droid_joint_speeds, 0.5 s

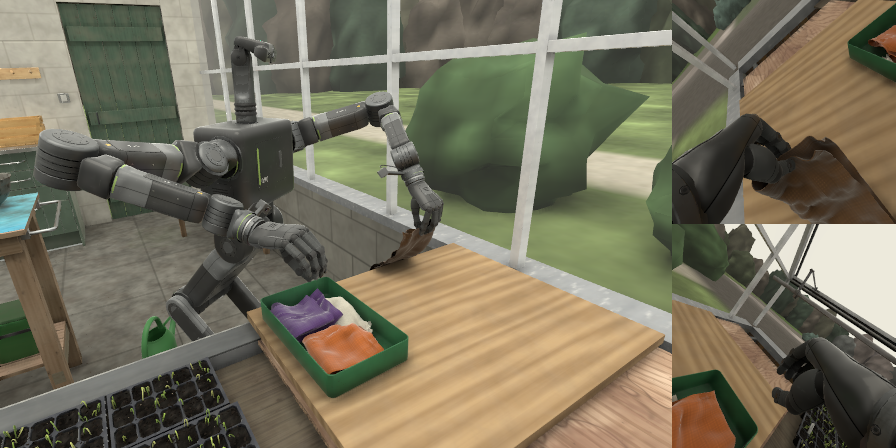R joints 34 108 -53 134 -9 -31 108, 427 -396 1011, 57 0 -82, 82 0 57, 20, tips 15 30 124, 21 64 125, 4 65 125, -12 65 122, -27 67 109. L joints 111 30 -121 97 79 -40 45, 534 74 933, -5 3 -100, -85 52 6, 0, tips 15 -35 125, 22 -50 126, 4 -50 126, -12 -47 122, -28 -50 109. Torso joints 285. Base. Camera 772 -1008 1379, -40 84 -36, 91 42 -4

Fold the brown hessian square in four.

[0.00, 0.00, 0.00, 0.00, 0.00, 0.00, 0.00, 0.79, 0.000, 0.000, 0.000, 0.000, 0.000, 0.000, 0.000, 0.000, 0.000, 0.000, 0.000, 0.000, 0.000, 0.000, 0.000, -0.15, -0.17, -0.01, -0.27, 0.01, 0.10, -0.06, 1.00, 0.000, 0.000, 0.000, 0.000, 0.000, 0.000, 0.000, 0.000, 0.000, 0.000, 0.000, 0.000, 0.000, 0.000, 0.000, 0.001, 0.000, 0.000, 0.000]
